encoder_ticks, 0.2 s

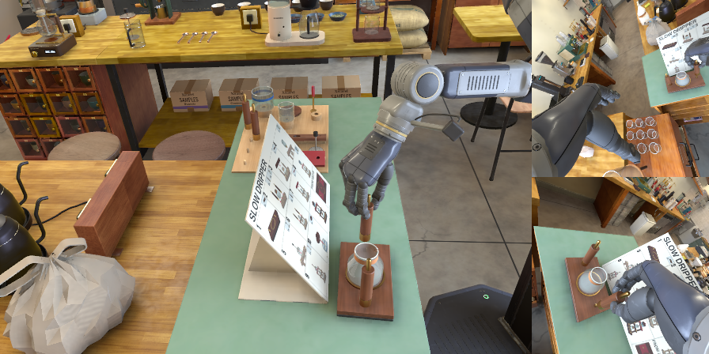R joints -73 63 75 80 -45 -64 -26, 538 82 1060, 1 -1 -100, 93 38 0, 13, tips 15 31 124, 23 58 125, 6 60 125, -10 43 56, -22 42 50. L joints 92 94 -42 110 98 -98 22, 362 369 1349, 0 0 -100, -100 0 0, 96, tips 15 12 123, 21 -106 124, 4 -106 125, -13 -107 122, -28 -104 102. Torso joints 737. Base. Camera 827 661 1613, -14 -79 -60, -97 24 -8
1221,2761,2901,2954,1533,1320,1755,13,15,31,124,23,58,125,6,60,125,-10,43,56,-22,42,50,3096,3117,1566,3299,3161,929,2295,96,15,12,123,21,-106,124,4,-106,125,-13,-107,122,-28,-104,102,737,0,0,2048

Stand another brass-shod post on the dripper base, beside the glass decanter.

1221,2754,2903,2952,1540,1326,1755,0,18,50,118,22,48,122,6,52,121,-10,43,56,-22,42,50,3096,3116,1566,3299,3161,929,2294,96,15,12,123,21,-106,124,4,-106,125,-13,-107,122,-28,-104,102,737,0,0,2048
